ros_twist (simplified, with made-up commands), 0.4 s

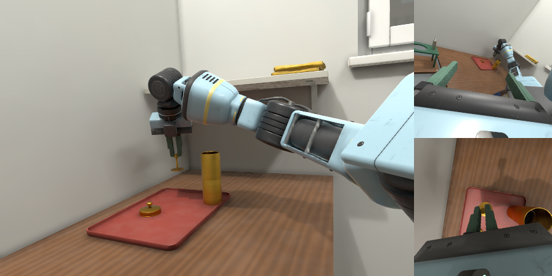R 283 -848 149, -11 -41 -91, -96 28 -1, 11. L 362 -28 290, 19 -98 -7, -93 -20 30, 110. Base. Camera 389 -50 270, -25 -96 -11, -97 25 -6

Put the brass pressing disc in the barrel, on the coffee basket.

right_twist: {linear: {x: -0.037, y: 0.101, z: 0.140}, angular: {x: -0.02, y: 0.01, z: 0.59}}
right_gripper: {position: 0.000}
left_twist: {linear: {x: 0.000, y: 0.000, z: 0.000}, angular: {x: 0.00, y: 0.00, z: 0.00}}
left_gripper: {position: 0.110}
cmd_vel: {linear: {x: 0.000, y: 0.000}, angular: {z: 0.000}}
